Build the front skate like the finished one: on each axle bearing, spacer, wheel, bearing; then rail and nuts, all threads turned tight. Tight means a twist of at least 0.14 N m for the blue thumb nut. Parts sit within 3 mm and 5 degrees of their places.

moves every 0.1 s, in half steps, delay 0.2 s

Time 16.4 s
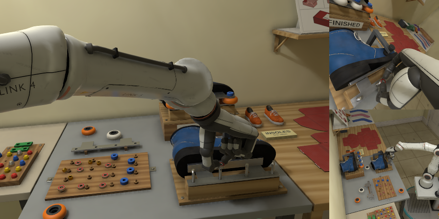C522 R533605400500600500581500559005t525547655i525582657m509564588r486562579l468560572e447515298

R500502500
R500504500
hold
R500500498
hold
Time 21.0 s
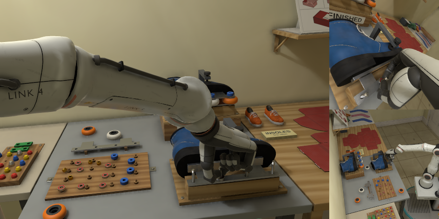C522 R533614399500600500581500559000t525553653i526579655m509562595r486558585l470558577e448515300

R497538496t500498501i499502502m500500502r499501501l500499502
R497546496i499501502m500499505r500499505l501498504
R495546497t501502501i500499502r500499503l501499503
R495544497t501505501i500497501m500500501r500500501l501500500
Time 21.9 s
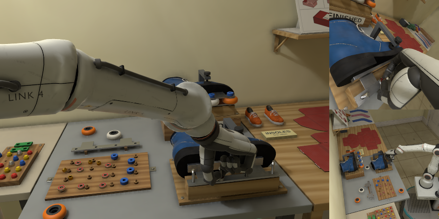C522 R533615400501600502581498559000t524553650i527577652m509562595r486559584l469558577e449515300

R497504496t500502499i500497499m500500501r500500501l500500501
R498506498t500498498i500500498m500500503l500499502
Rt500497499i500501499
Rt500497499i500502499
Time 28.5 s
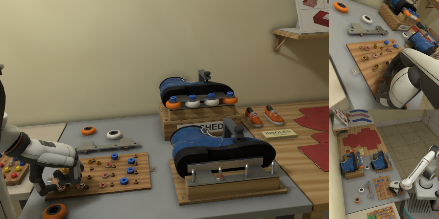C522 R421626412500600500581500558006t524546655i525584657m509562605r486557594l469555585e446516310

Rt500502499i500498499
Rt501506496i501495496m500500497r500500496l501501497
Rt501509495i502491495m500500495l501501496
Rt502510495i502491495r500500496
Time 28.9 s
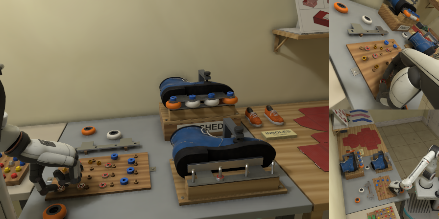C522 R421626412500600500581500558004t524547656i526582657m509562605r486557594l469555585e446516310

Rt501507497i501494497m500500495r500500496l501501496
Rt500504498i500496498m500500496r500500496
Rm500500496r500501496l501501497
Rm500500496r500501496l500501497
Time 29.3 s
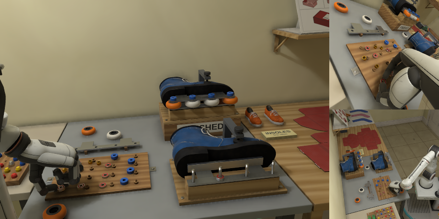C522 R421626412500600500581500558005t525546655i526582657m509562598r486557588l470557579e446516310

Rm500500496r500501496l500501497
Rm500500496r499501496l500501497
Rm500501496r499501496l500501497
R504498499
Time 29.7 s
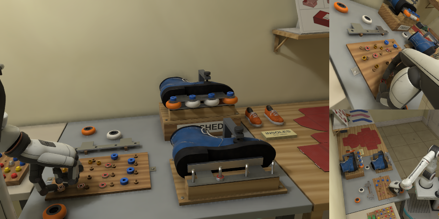C522 R421626412500600500581500558005t524546655i525582657m509562593r486558583l470558575e446516310

Rm500502498r500502498l500501498
hold
hold
hold
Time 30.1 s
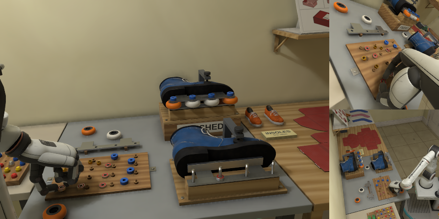C522 R422626412500600500581500558006t524546655i525582657m509564589r486560580l469560572e446516310

R500494498
R502486498
R504476499
R518468499
R534462496
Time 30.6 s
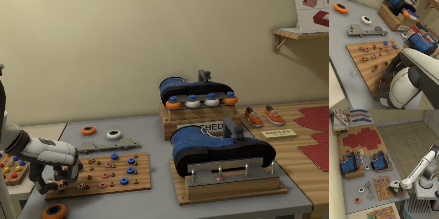C522 R422624411500600500581500558006t524546655i525582657m509564589r486560580l469560572e447515309

R560460493
R584458493t500505498i501495498r499501499
R598458492t500507497i501494497
R600458492500500498500i501493497
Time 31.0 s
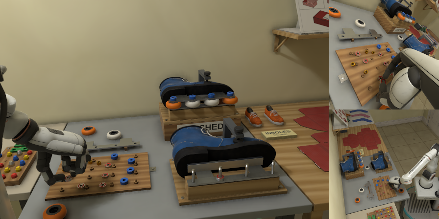C522 R431617411500600500581500558006t524546655i525582657m509564589r486560580l469560572e451515303

R602458492t501509496i502492496
R604456491i502491495
R604458491t501510496
R604458491t501511496i501489495
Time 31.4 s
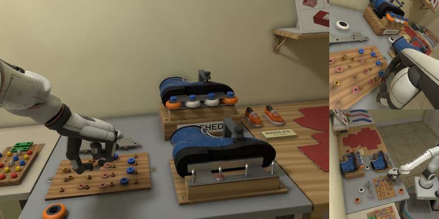C522 R453608409499600499581501559006t524546655i526582657m509564589r485561579l469560572e454516291

R604456491
R602456492
R604462491
R606468491
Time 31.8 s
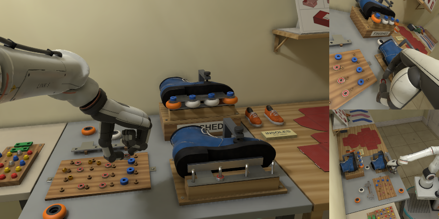C522 R475599407499600499581502559006t524546655i525582657m509564589r485561579l469560572e451517283

R608476491501500496500
R610484492
R612492492
R614498492
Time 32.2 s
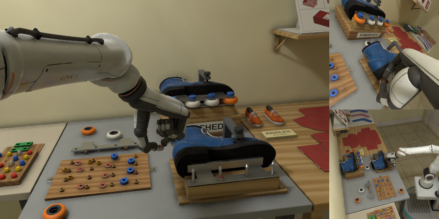C522 R497593405499600499581501559006t524546655i525582657m509564589r485561579l469560572e446518283

R612500490
R610502490
R610508490501502496500
R606518491
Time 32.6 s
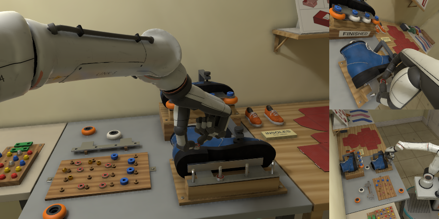C522 R521592403499600499581502559006t524546655i525582657m509564589r485561579l469560572e444516292

R590528492
R572532495
R554532496
R538528497
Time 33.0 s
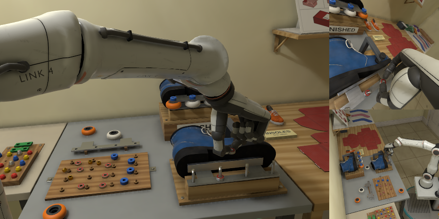C522 R542597402499600499581501559006t524546655i525582657m509564589r485561579l469560572e450515302

R518516499
hold
R500498500
Rt501509496i502492496m500500499
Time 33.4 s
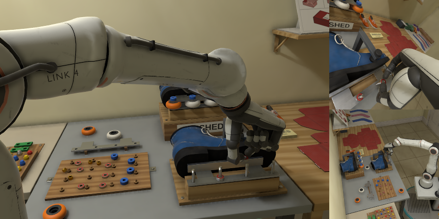C522 R548601401500600499581501559006t524546655i525582657m509564589r485561579l469560572e454515306

R500502500t501506497i501495497
R504508501
R511514504
R511514504
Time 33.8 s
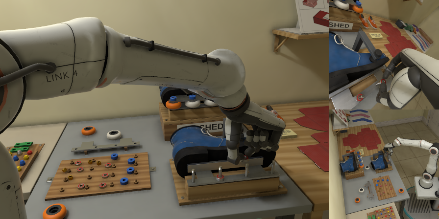C522 R549602401500600500581500559006t524546655i526582657m509564589r485561579l469560572e454515306

R508510501
R506506499
R504508499
hold
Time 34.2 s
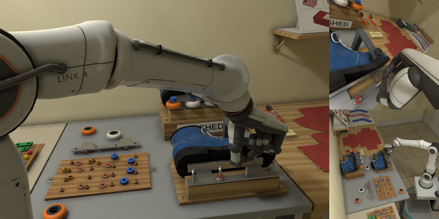C522 R551604402500600500581500559006t524546655i526582657m509564589r485561579l469560572e456515308

hold
R498502498t500506498
R498504498
R498504498i501494497
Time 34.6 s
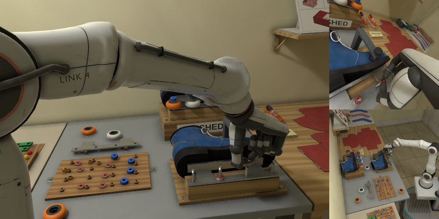C522 R551605402500600500581500559006t524547655i525582657m509564589r485561579l469560572e456515308

Rt500507497i501493497
Rt500508497i501492497
Rt500507497i501493497
Rt500506498i501495498
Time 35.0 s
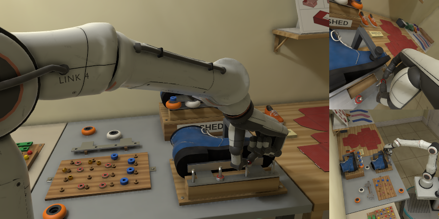C522 R551606402500600500581500559006t524546655i525582657m509564589r485561579l469560572e456516308

Ri501495497
hold
R498498500
hold
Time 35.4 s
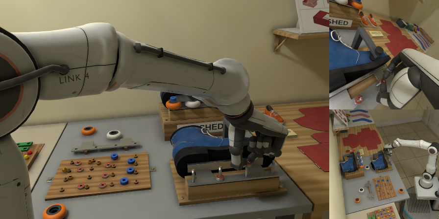C522 R551606402500600500581500559006t524546655i525582657m509564589r485561579l469560572e456515308

hold
R500500498
hold
R500502498t501509496i501492496m500499502r500500501l501499501
R500508500t502513494i503488494
R500514500t502514494i503487493m500500501
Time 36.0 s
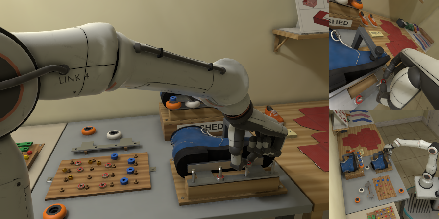C522 R551606402500600500581500559006t524546655i525582657m509564589r485561579l469560572e456515308

R498516500t502515494r500501499
R498520500t502516493i502485492
R498530500t502519492i502483491m500500499l500501499
R500538500t503522489i503481489
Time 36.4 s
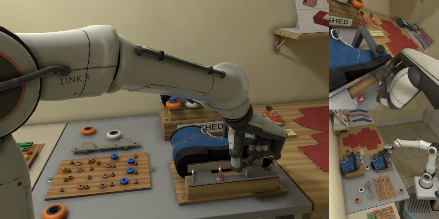C522 R551608402501600500581500559005t523546655i527582657m509564590r486561580l469559573e457515309

R500548498t504525488i504479488
R500550500t505528487i505476486
R500554500t505529488i505475486
R500556500
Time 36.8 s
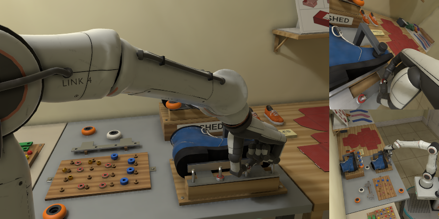C522 R551611402501600501581499559005t523546652i527581655m509564589r486561579l468560572e457516309

hold
R502554498
hold
hold
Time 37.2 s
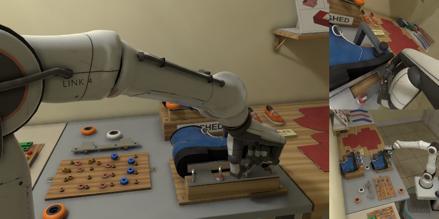C522 R551612402501600501581499559005t521545650i526580654m509564589r486561579l468560572e458516310

R502526498
R502506498t505522493i504482491
R502504498t501507497i501493497
Rt499499498i500500499
Rt499498498i500501499
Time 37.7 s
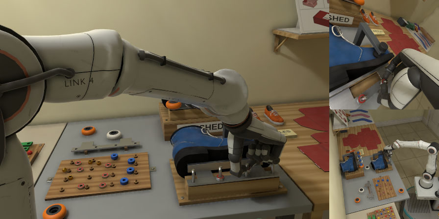C522 R551611402500600500581500559005t522546653i526580655m509564589r486561579l468560572e457516310

Rt499498499i500502500
Rt500498500i500502500
Rt500498500
hold
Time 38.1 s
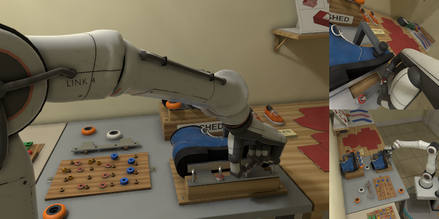C522 R551612402500600500581500559009t521543650i526582654m509564589r486561579l468560572e458516310

Rt500500499
Rt500502500
R498498500t500503500
R498490500t500504500
R500482498
R499470496
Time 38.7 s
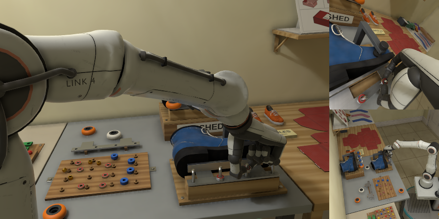C522 R551612402500600500581500559009t521543650i526583654m509564589r486561579l468560572e458516310

R499462494t501500501i499503500m500499503r500499502l500499502
R499472496t502498502i499506501m500499508r501496505l500498505
Rt503497503i499506502m500499508r501497509l501497508
Rt502498503i499505502m499500509r500500507l501499504
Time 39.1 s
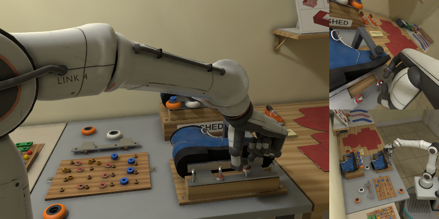C522 R551605402500600500581500559008t522545651i525586654m509563592r486560582l468559574e456515308

Rm499500508r499499504l502497505
Rt501499501m500499507r499500503l501498504
R497510496r500500503l501498504
R497518496t500504501i500497500m500500502r500500505l500500503
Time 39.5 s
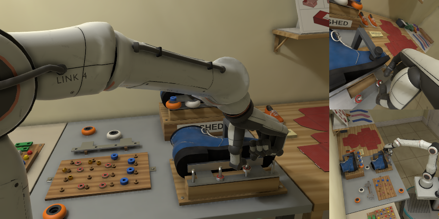C522 R551605402500600500581500559013t524543654i525591656m509562602r486558589l470556580e456515308

R497514496t500506500i501495500
Rt500505500r500499502
Rt500503500i500495500
Ri500495500
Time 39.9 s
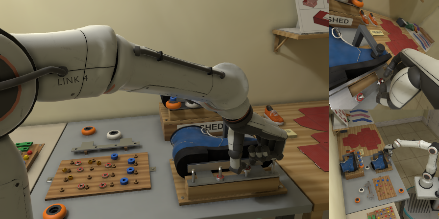C522 R550608401500600500581500559007t524547654i525588657m509562605r486557594l469555584e456515308

Rt500502500i500495500
Rt500503500
Rt500500499i500498499
Rt501506497i502493496m500500498r500500497l501501498
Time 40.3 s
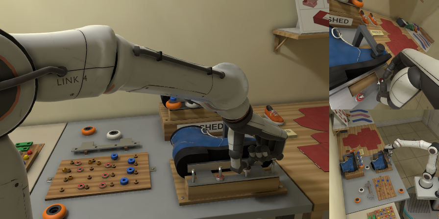C522 R550608401500600500581500559002t524549655i525583657m509562605r486557594l469555584e456515308

Rt500499500i500499500m500500501r499500500l501501500
Rt501504499i501495499m500500498r500500498l501501499
R500504498t500501500i500499500m500500496r500501497l500501497
R500508500t499500501i499502501m500500501r500500501l500500501
R498512498i499504502m500500503
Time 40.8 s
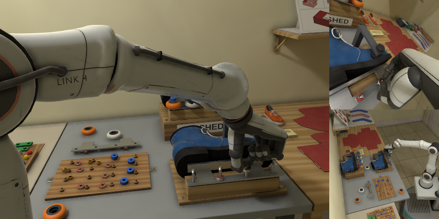C522 R550608401500600500581500559000t525552653i526579656m509562604r486557592l470556583e456515308

R498516498
R500522498t500499501i499504502r500500501
R500530498
R498538498
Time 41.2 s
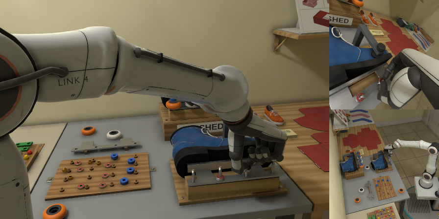C522 R551609401501600500581499559000t524552654i526580655m509561605r486557594l470556584e456515308

R498546498
R497550496t501502500i500499501m500500498r500500498l501500499
R497550496t502505499i501496499m500500495r500500496l501500496
R497552496t502509498i501492498r500500496
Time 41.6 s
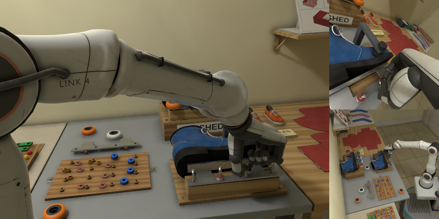C522 R551612401501600501581499559000t524553652i526580654m509562605r486557594l470556584e457515309

R497552496m500500495r500500496l501501496
Rt502509498i501493499m500500496r500500496l501501496
R497544496t502511498i501491498m500500496r500501496
Rt503512498m500500496r500501496l500501497
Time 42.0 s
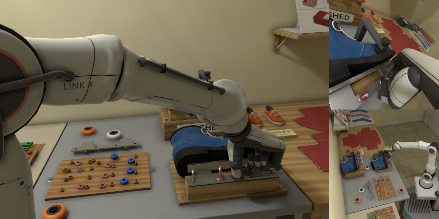C522 R551615402502600502581498559000t524554650i527578652m509562600r486557589l470556580e458516310

Rm500500496r500501496l500501497
R497540496m500500496r500501496l500501497
R497524496t503512497m500500496r500501496l500501497
R497506496t502509498i501493498r500501498
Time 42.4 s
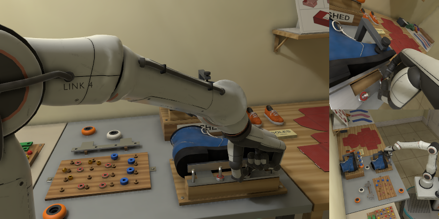C522 R551615402501600502581498559000t524554650i527578652m509562595r486558584l470558576e458516310

R499504496t501503499i501497499m500500501r500500501l500500501
R499504496t500499499i500500499m500500503r500499502
Rt500498499i500501499r500499502
Rt500497499i500502499
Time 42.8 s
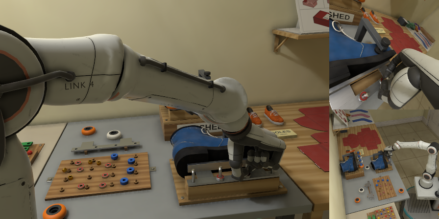C522 R550615401500600500581499559000t524555652i527579653m509562591r486558581l469559574e457516309

Rt500497500i500502500
Rt500497500i500502501
Ri499502501
hold
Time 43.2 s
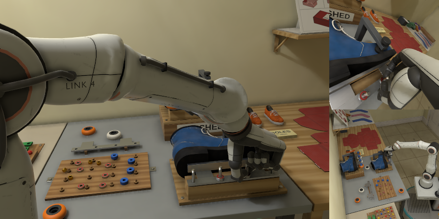C522 R550615401500600500581500559000t524552650i527581651m509562594r486557583l469558575e458516310

Ri499502501
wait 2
R500498500
R500484500
R500466500
R500448500t500499501i499502501m500500503r500499503l501498503
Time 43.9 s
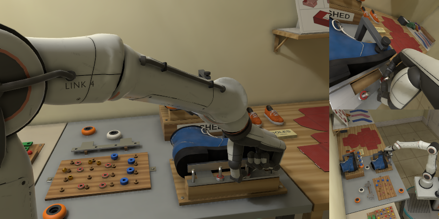C522 R550615401500600500581500559001t523550651i526583652m509562594r486557583l469558575e457516309

R496438501t501496503i499505503m500500507r500498504l501498505
R482432501t501492503i499509503r500499503l500500505
R464430504500498500500t501492502m499500507r500500503l500500504
R438436507500496500500t500494501i499505501m499500503r500500503
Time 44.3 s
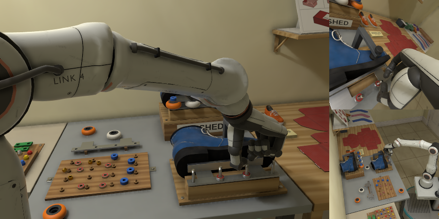C522 R549602401500600500581500559008t524546653i525588655m509562600r487556587l470556579e454515306

R416442509500494500500t500497501m500500504l500500502
R400462510498492502500r500500503l500500502
R394482511498492502500
R391496514498492502500r499500502
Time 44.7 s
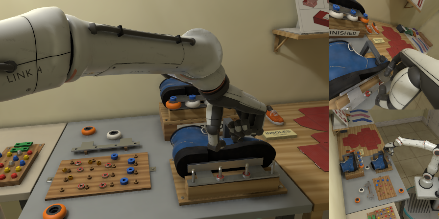C522 R535590403501600500579499561016t524540654i524593656m509561604r487556590l469557582e448515300

R391500514500492502500r499501502l501499501
R388504512501492504500
R388508512499492504500l501499501
R391520514499492504500
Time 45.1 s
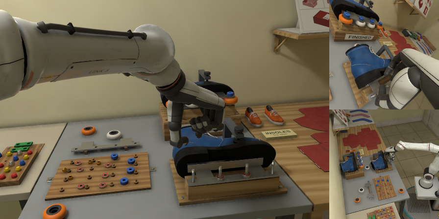C522 R512589405502600500576499565016t524540655i524593656m509561605r486556593l470556584e443516289

R395532513498492502500
R397542513498492502500
R397548513501492504500
R398552510501494504500
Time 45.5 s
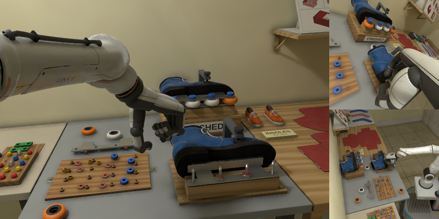C522 R489594408502600500572499569016t524540655i524593656m509561605r486557593l470556585e445518282

R400550510499494504500
R400550510499492504500
R401550512499492504500
R401550512500492502500
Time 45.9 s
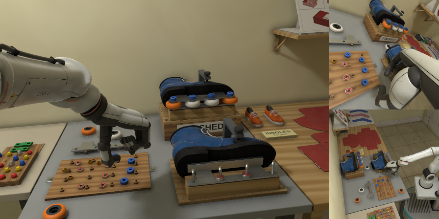C522 R467604410502600500569499572016t524540655i524593656m509561605r486557593l470556585e451518282

R402552512500492502500
R410548508499492504500
R420544508499494504500
R440540507
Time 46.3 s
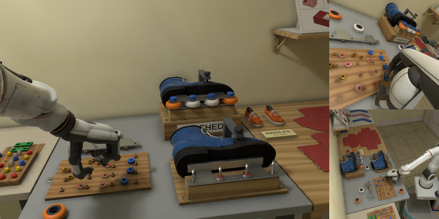C522 R446614413502600500565499576016t524540655i524593656m509561605r486557593l470556585e454516290

R460536503
R482522501501498504500
R496508499
hold
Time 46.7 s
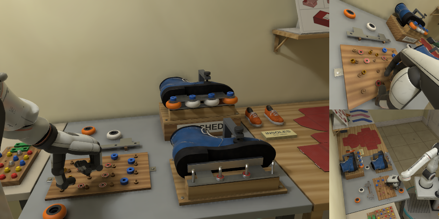C522 R435622414501600500564499577016t524540655i524593656m509561605r486557593l470556585e453515298

hold
hold
hold
R502500500
hold
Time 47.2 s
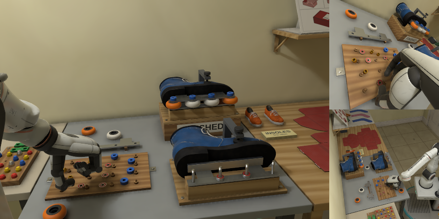C522 R435622414500600500563500578016t524540655i524593656m509561605r486557593l470556585e453515298

R502500500
R502500500
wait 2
R502510500
R502522498
R500526498
R500522500500500500500
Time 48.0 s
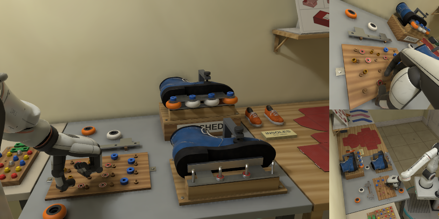C522 R435624414500600500563500578016t524540655i524593656m509561605r486557593l470556585e452515299

R502516500
R502510500
R502504498
hold
